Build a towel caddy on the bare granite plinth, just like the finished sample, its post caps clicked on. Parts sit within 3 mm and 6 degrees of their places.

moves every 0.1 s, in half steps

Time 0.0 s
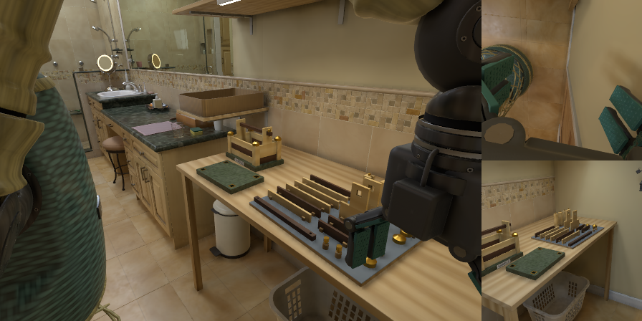C522 R544555299500600500544500410112e463429354

hold
Re498492486
Re492482463
Re488478449
Re489482459
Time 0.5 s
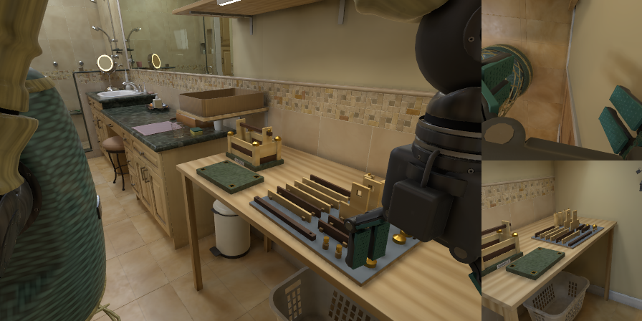C522 R544556299500600500544500410112e462426348

R499498503
hold
hold
hold
hold
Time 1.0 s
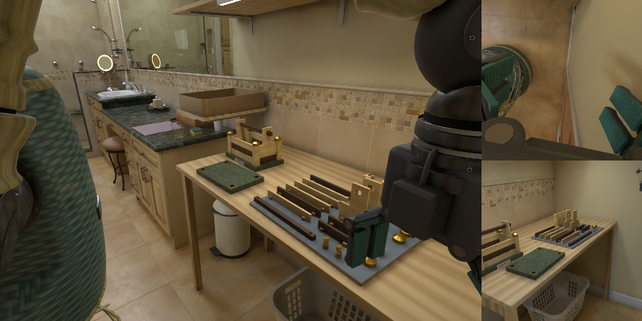C522 R544555299500600500544500410112e461425346

B499500502
B497500508
B494500517
B490500526
R499500503 B486500534
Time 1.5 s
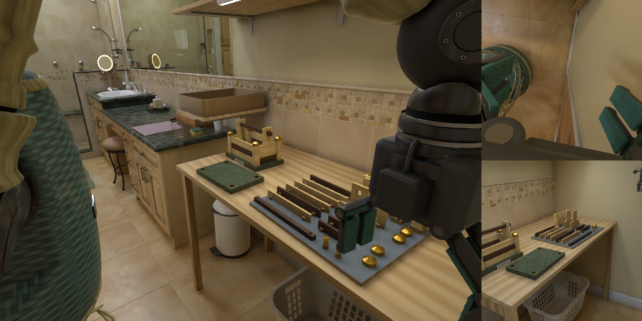C522 R544555307499600500549500413112e459425348

R499500503 B483499542
R499498503 B481499550
B478499557
B475499562
B473498569
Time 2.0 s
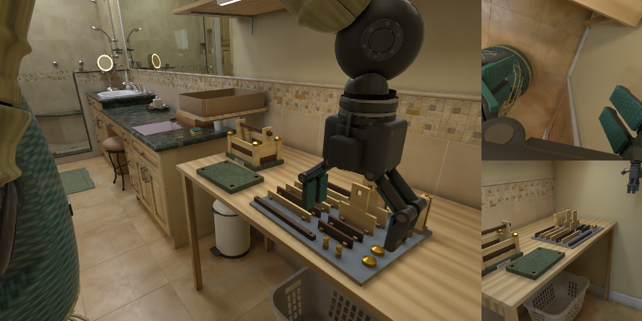C522 R539555335499600499566500425112e448425357

R498500501 B471498574
B470498575
R500500500 B469498578
B468497582
R498498501 B468497582
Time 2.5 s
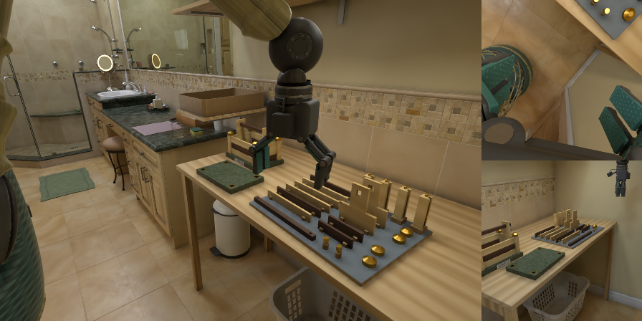C522 R522555374500600499586500448112e429425367

B468497580
B468497579
B469497577
B470498574
B472498570
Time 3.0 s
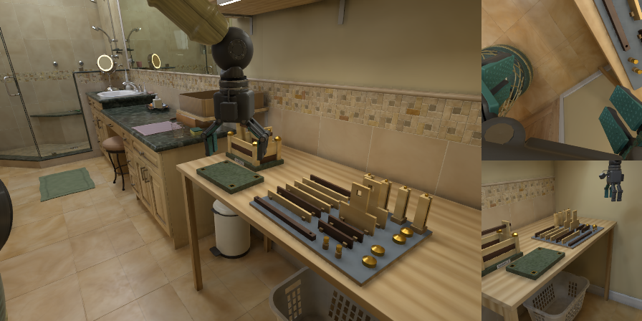C522 R498555402500600499596500473112e407425371

B474498567
B475498562
R500500500 B478498554
R501500497 B481499547
B484499539
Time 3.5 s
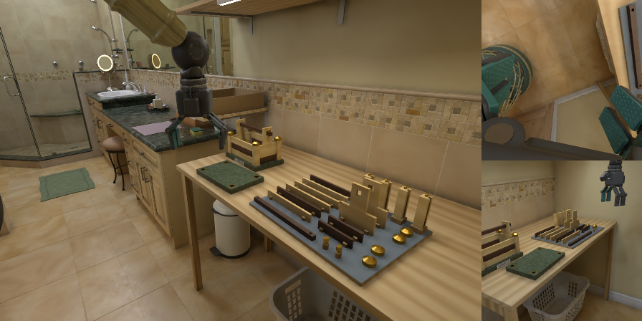C522 R471556420500600499600500496112e391425369

R502500499 B487499534
B491499525
B494499516
R504500499 B498499508
hold
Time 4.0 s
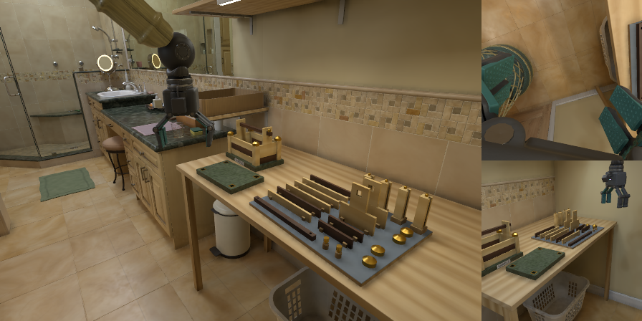C522 R464555423500600499600500502112e386425367

hold
R498500501
hold
hold
hold
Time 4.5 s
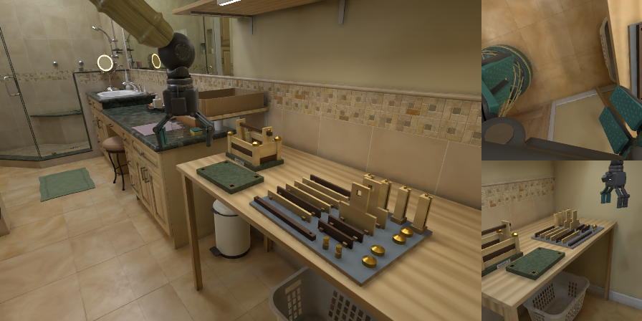C522 R463555424500600499600500503112e386425367

R513492502500500500460 B500500500
R531486505500502500460
R560486510500510500460
R585492515500516500460e552512538
R601498520500522500472e562518549
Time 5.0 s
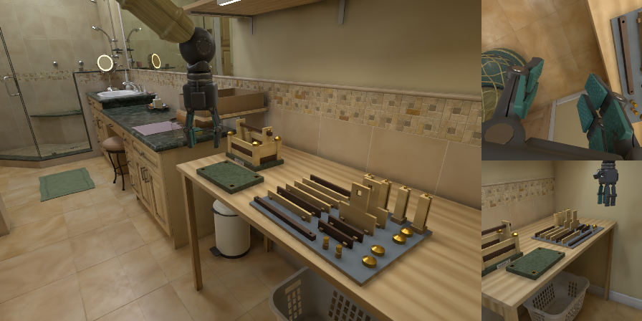C522 R478553426500600500600500494052e394426371

R608502522500524500500e570522553
R611504519500526500500e574526554
R611506519499526498500e573530550
R612506521499526498500e574534547
R610508521501526497500e574536546
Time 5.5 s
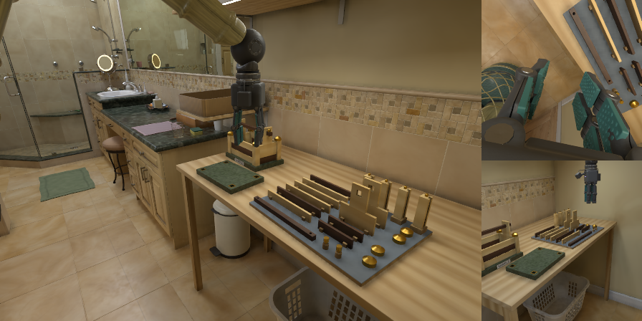C522 R508554432499600499595500470043e415433385

R611508519501526497500e576538545
R611510519501526497500e579542542
R610512521502526499500e580546539
R612512521502526499500e581552537
R610512521499526498500
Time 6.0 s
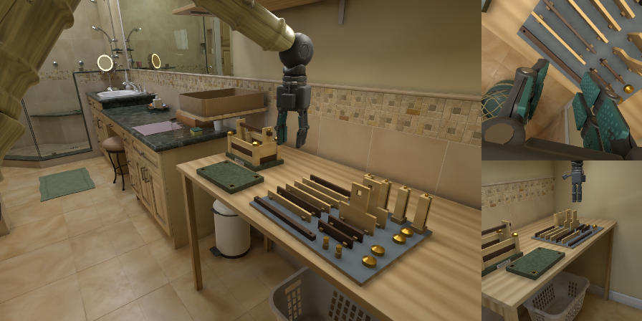C522 R539557437499600500585501448043e437445396

R610512521499526498500
R610512521501526497500
R609514519502526499500e583564522
R609516519502526499500e585572521
R608518522501524497500e587576514
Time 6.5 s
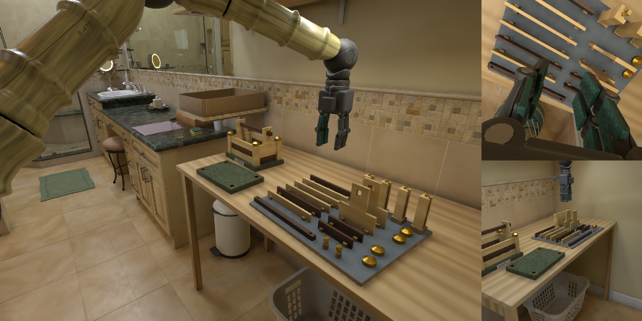C522 R569561443499600499570500429043e460463403

R608520522501524497500e588580507
R607520520501526497500e593588501
R603522519501522497500e590590494
R590524519504516499500e586588487
R573522516504510499500
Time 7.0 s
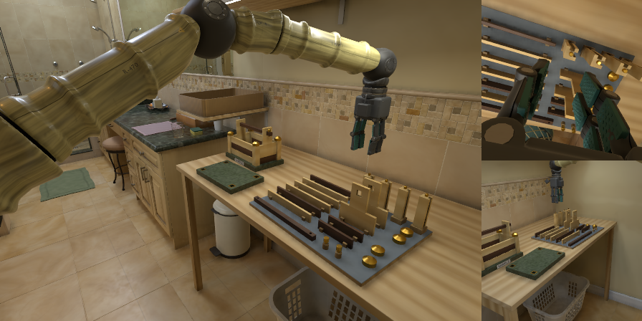C522 R596567448499600499555500417043e485487402

R550520511
R523518507
R501514502
R485502501
hold
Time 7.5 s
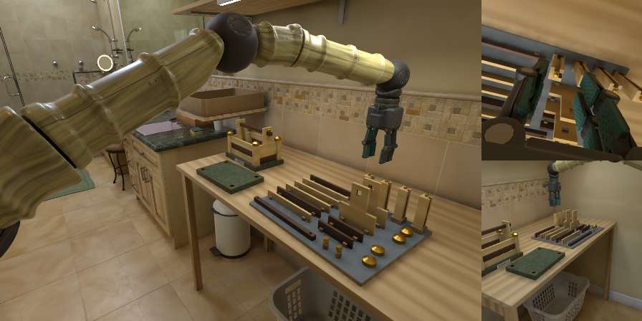C522 R605574449499600500555501416043e489492401

hold
hold
R477504501
R482528504
R487552506498498501500
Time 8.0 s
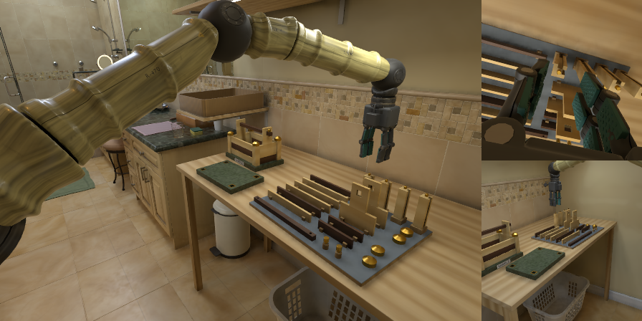C522 R602573448501600501555500416043e484486403

R492568502
R499570504
R504566505501498502500e565608494
R507562502
R507558502
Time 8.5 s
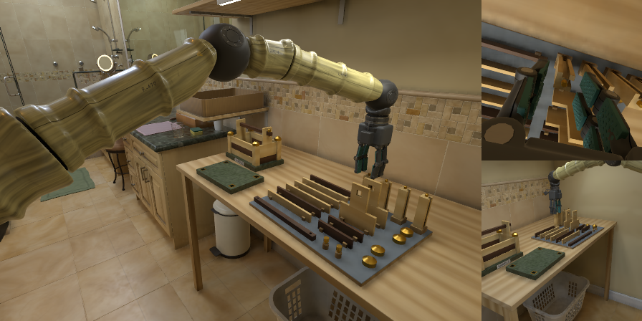C522 R600588449500600499556500417043e489498405

R506548500
R508536498
R506522498
R502510499
hold
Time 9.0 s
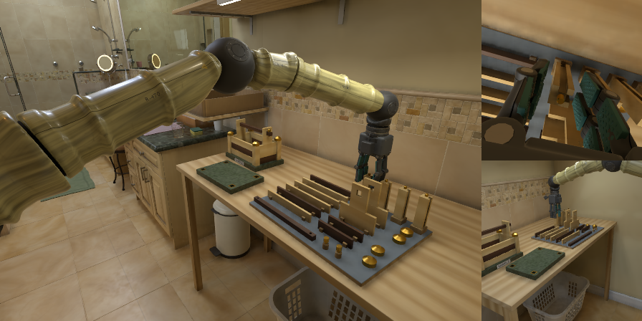C522 R602595449499600500556500417043e493505404

hold
hold
hold
R487490500
R485488499
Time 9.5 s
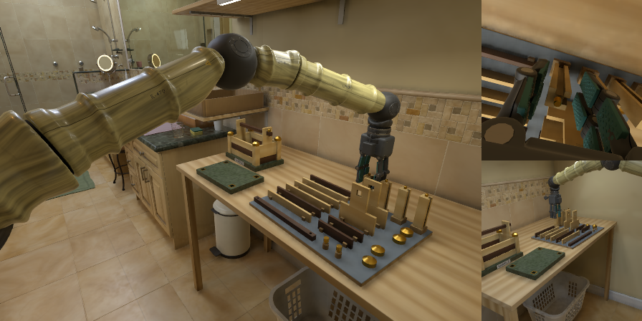C522 R602595449499600500556500417043e491502405

R483486499
R483490499499500498500
hold
hold
hold
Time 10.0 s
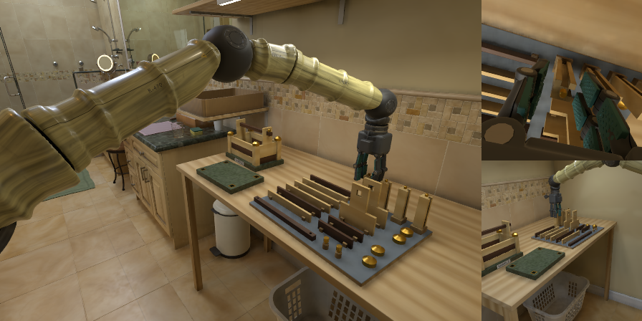C522 R601593449500600500556500417043e488498406

R496502501
hold
hold
hold
hold
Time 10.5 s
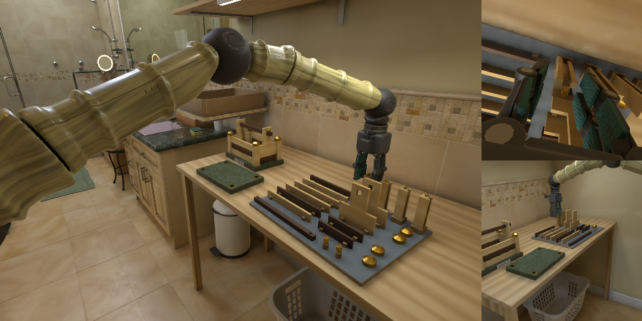C522 R600593449500600500556500417043e489500406

hold
hold
R499506498
hold
R499504498
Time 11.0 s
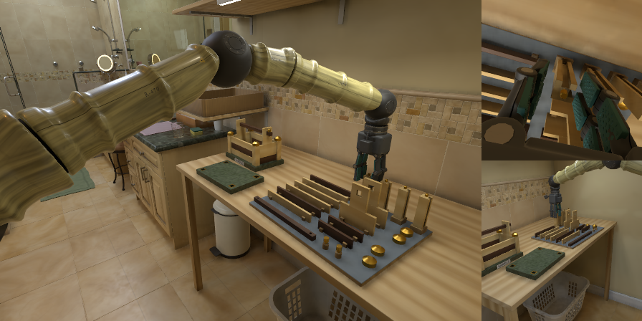C522 R601594449500600500556500417043e490502405

hold
R497502499
hold
R496500499
hold
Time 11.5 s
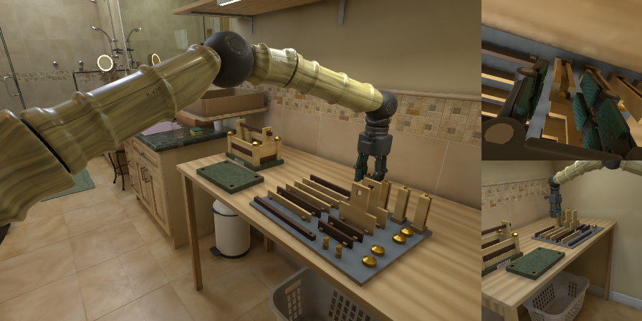C522 R601594449500600500556500417043e490502405

hold
hold
hold
R494500500
R496504499
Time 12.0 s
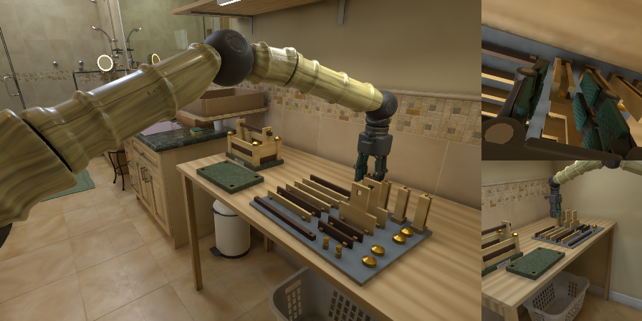C522 R601594449500600500556500417043e490500405

hold
hold
hold
R496502501500500500460
R496502501500500500460
R496502499500500500460
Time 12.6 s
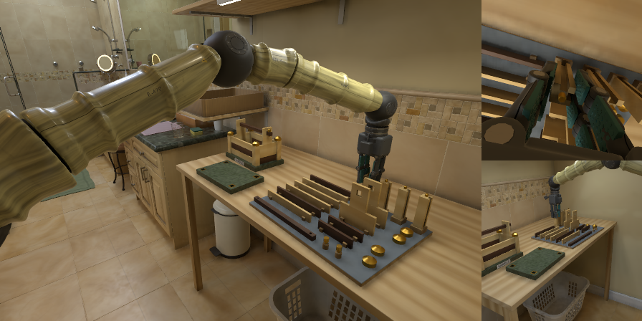C522 R601595449500600500556500417023e490501405

R497502499501500502475
hold
R497502499500500500500
R496496499
R496486499
